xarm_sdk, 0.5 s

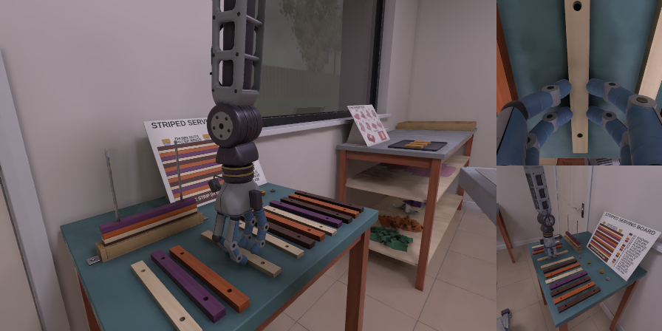R 619 -41 855, 0 0 -100, -26 -97 0, 16, tips 18 -16 146, 18 16 146, -18 16 146, -18 -16 146. Base. Camera 385 331 1132, 48 -85 -23, -87 -49 -4
arm.set_servo_cartesian([619.1, -41.0, 854.9, 179.8, 0.2, -15.0])
arm.set_gripper_position(108)
arm.move_thumb(18.4, -15.9, 145.8)
arm.move_index(18.4, 16.1, 145.6)
arm.move_middle(-18.4, 15.9, 145.7)
arm.move_ring(-18.4, -16.2, 145.6)
base.move(0.0, 0.0, 0.0)

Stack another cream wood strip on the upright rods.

arm.set_servo_cartesian([651.6, -38.9, 941.5, 180.2, 0.3, 2.1])
arm.set_gripper_position(7)
arm.move_thumb(18.4, 1.5, 138.1)
arm.move_index(18.4, -9.0, 134.1)
arm.move_middle(-18.4, -9.2, 134.2)
arm.move_ring(-18.4, 8.3, 134.1)
base.move(0.0, -0.1, 0.0)
